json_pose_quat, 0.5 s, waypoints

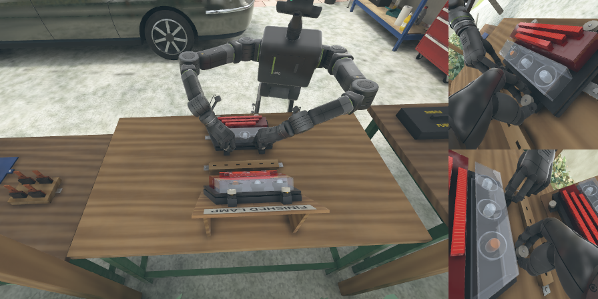R 593 -217 46, 2 5 -100, 34 94 6, 15, tips 7 33 123, 26 60 125, 4 65 126, -10 43 56, -22 41 51. L 560 -58 47, 0 -6 -100, 8 100 -6, 14, tips 27 -33 123, 25 -65 126, 5 -58 124, -10 -43 56, -22 -42 51. Base. Camera 1199 -88 783, -62 -14 -77, -21 98 -1
{"right": {"position": [0.593, -0.217, 0.046], "rotation": [0.004, 0.173, 0.984, 0.028], "gripper": 0.015, "thumb": [0.007, 0.033, 0.123], "index": [0.026, 0.060, 0.125], "middle": [0.004, 0.065, 0.126], "ring": [-0.010, 0.043, 0.056], "little": [-0.022, 0.041, 0.051]}, "left": {"position": [0.560, -0.058, 0.047], "rotation": [0.001, -0.040, -0.999, 0.029], "gripper": 0.014, "thumb": [0.027, -0.033, 0.123], "index": [0.025, -0.065, 0.126], "middle": [0.005, -0.058, 0.124], "ring": [-0.010, -0.043, 0.056], "little": [-0.022, -0.042, 0.051]}, "base": [0.000, 0.000, 0.000]}

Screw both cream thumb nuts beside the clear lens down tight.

{"right": {"position": [0.591, -0.217, 0.047], "rotation": [0.004, 0.174, 0.984, 0.026], "gripper": 0.034, "thumb": [0.010, 0.022, 0.123], "index": [0.026, 0.071, 0.124], "middle": [0.006, 0.076, 0.125], "ring": [-0.010, 0.042, 0.060], "little": [-0.022, 0.041, 0.054]}, "left": {"position": [0.557, -0.058, 0.048], "rotation": [0.002, -0.042, -0.999, 0.026], "gripper": 0.033, "thumb": [0.019, -0.022, 0.124], "index": [0.025, -0.072, 0.126], "middle": [0.005, -0.071, 0.125], "ring": [-0.010, -0.042, 0.059], "little": [-0.022, -0.041, 0.054]}}
